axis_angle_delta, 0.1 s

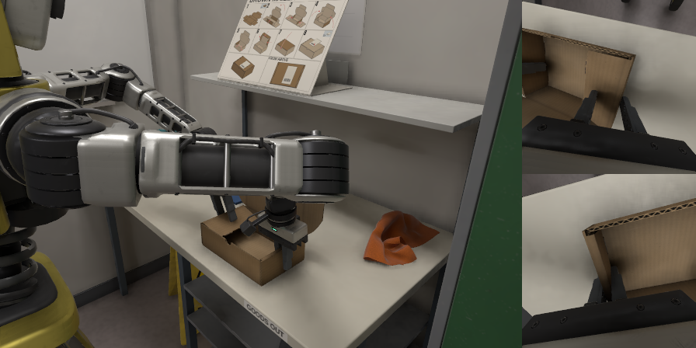R 468 -164 25, 10 -1 -99, -3 100 -1, 9. L 457 44 67, 10 -29 -95, 0 95 -30, 42. Base. Camera -51 -666 550, 61 69 -39, 75 -66 0

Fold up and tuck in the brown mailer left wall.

right position: 0.0 0.2 -0.2; rotation: 0.92 0.09 0.39 0.3; gripper: 0.0
left position: 0.1 0.1 -1.2; rotation: 0.99 0.00 0.12 9.4; gripper: 3.4
base: 0.0 0.0 0.0
